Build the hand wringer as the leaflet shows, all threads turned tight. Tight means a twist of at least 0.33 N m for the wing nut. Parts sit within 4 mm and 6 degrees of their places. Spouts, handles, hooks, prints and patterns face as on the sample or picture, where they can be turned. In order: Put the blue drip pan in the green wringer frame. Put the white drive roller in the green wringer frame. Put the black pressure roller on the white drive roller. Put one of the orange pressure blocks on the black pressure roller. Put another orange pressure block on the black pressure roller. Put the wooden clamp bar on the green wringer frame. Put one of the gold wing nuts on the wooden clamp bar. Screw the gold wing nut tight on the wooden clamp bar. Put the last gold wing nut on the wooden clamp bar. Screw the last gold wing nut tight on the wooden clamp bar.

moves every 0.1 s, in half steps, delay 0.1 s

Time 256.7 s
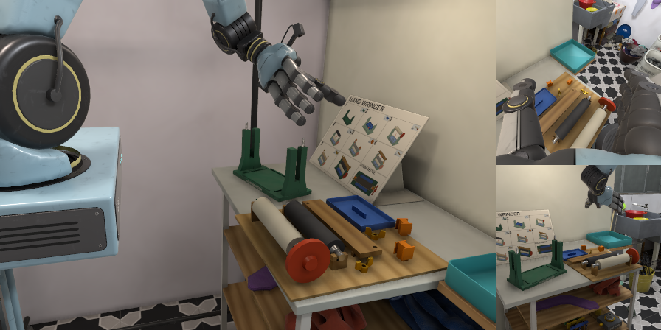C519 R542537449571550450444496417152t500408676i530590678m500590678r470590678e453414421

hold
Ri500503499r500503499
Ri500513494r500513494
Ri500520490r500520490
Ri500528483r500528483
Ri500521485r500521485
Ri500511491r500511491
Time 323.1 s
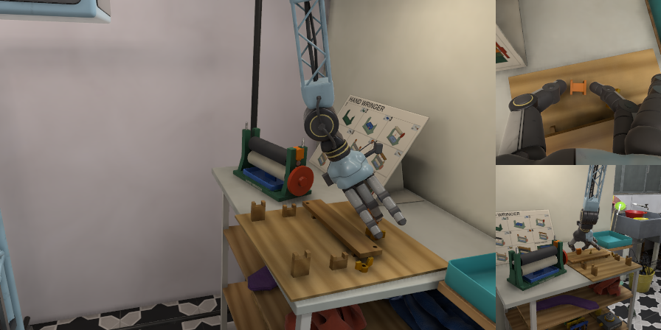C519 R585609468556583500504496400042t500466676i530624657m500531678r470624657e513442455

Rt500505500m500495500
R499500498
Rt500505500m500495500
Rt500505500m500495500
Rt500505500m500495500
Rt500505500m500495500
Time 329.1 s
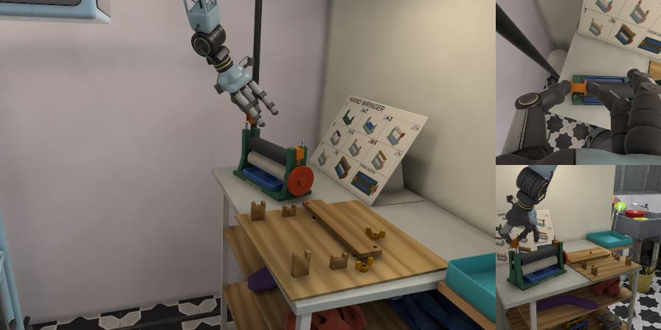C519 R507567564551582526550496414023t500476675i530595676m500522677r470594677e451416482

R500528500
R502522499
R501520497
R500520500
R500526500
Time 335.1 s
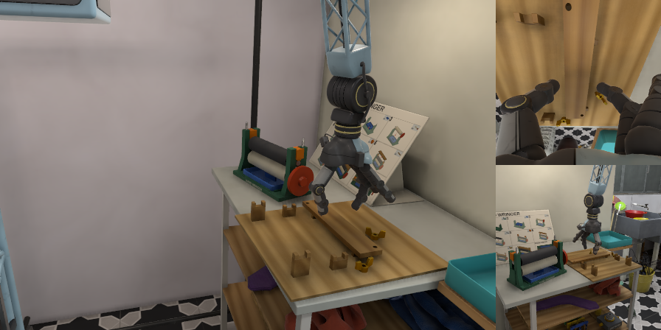C519 R562602458503600501595496530069t500453676i530625656m500545678r470625657e524424437

hold
R502500499
hold
hold
R500508500
R500520500
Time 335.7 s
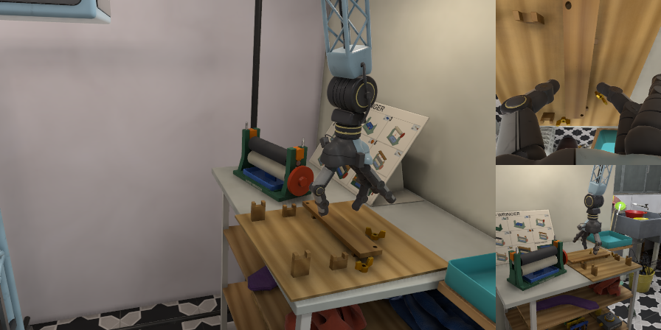C519 R562602458503600501595496531069t500453676i530625656m500545678r470625657e524425437

R498532501
R498540501
R500538500
R500532500
R500520500
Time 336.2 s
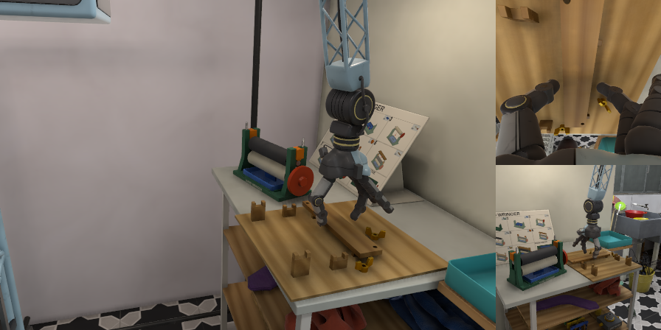C519 R562611458503600501595497531069t500453676i530625656m500545678r470625657e526433438

R499510498
hold
R500500500
Rt500502500m500498500
Rt500505500m500495500
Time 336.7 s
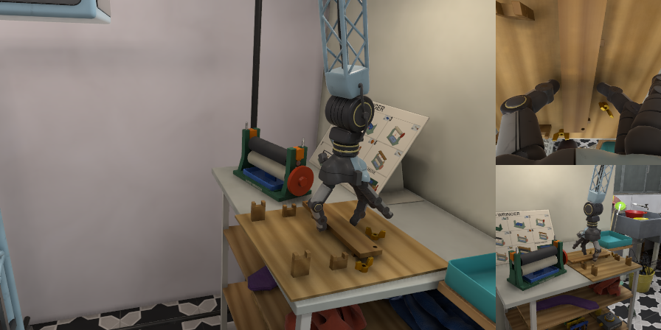C519 R562613458503600501595496531069t500453676i530625656m500545678r470625657e526434438

hold
Rt500505500m500495500
Rt500505500m500495500
Rt500505500m500495500
Rt500505500m500495500
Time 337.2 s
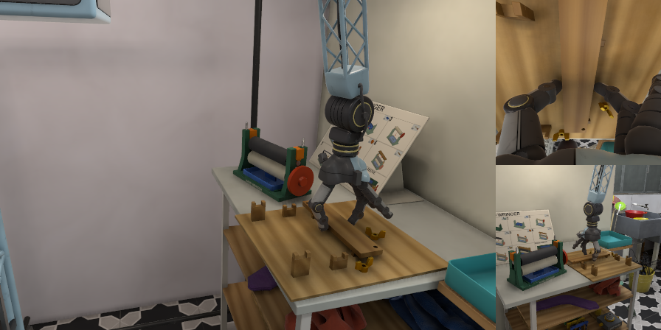C519 R562613458503600501595496531056t500459676i530625656m500538678r470625657e526434438

Rt500505499i500499501m500492499
Rt500517496i500494505m500473493r500497503
Rt500529491i500493506m500457483r500493506
Rt500532489i500493506m500453479r500491508
Rt500534489i500492506m500452479r500492506
Ri500492506r500492506
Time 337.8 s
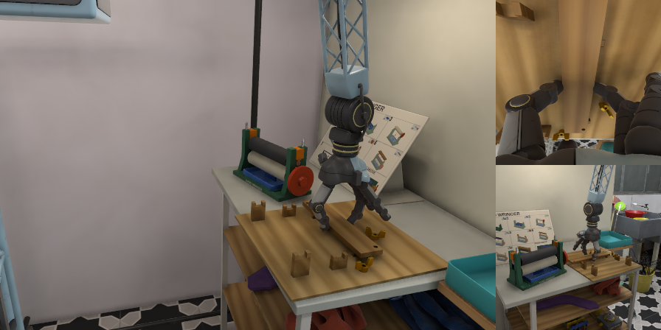C519 R562613458503600501595496531051t500461675i530617664m500536678r470615665e526434438

Ri500492506r500494504
Rt500533489i500492505r500498502
R500496500i500492505
R499484498i500492505
R499466498i500492504r500499500
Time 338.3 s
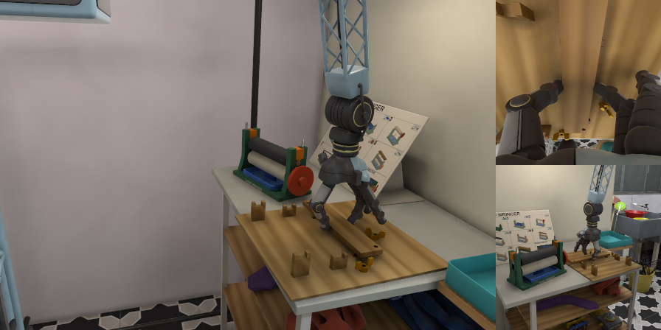C519 R562612458503600501595496531051t500462675i530604672m500536678r470608670e526433438

R500442500r500497502
R499420503500498500500i500496502r500496502
R495400509500496500500i500496502r500496502
R490390516498494501500
R482390531498494501500r500496502
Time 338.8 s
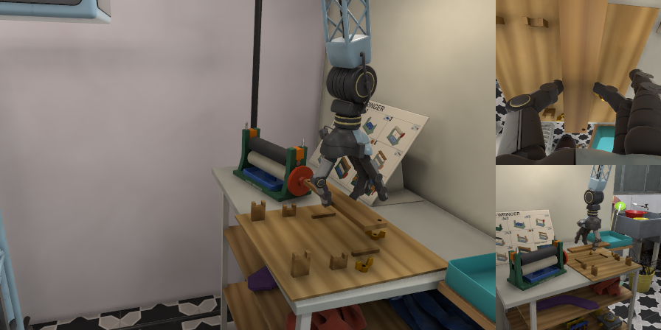C519 R561591460504600502594496533051t500462675i530596676m500536678r470603673e521414437

R475396544498492501500
R467406559498492501500i500499500r500496502
R460418569498492501500
R451432582501492502500
R449446590501492502500r500498501
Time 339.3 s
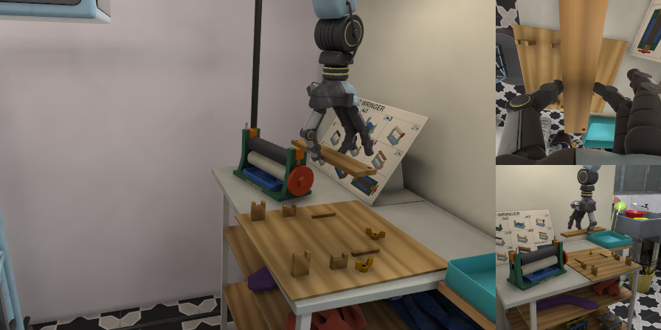C519 R552568476504600502592496539051t500462675i530595676m500536678r470598675e506396442

R447456595500492500500
R443466597498492501500
R442474600500492500500
R444482599500492500500
R444492599500494500500
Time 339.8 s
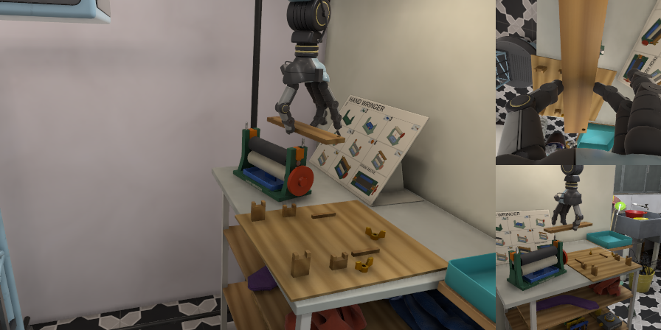C519 R537559501503600502589496546051t500462675i530595676m500536678r470597676e491394454

R442502600500492500500
R441512603500492500500
R443520597500492500500
R450526585502494499500
R459528570502496499500
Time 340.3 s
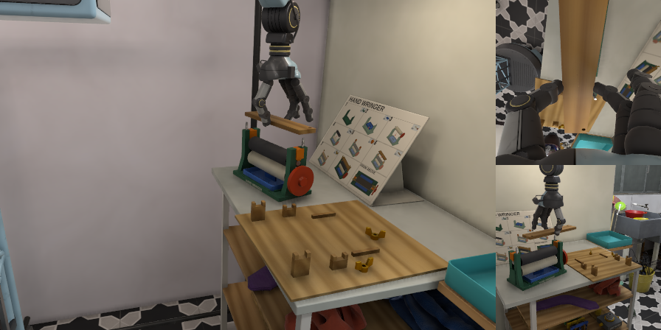C519 R523563526503600501586497551051t500462675i530595676m500536678r470597676e479403467

R473522549
R483514529
R492508515
R495504509
R497500504
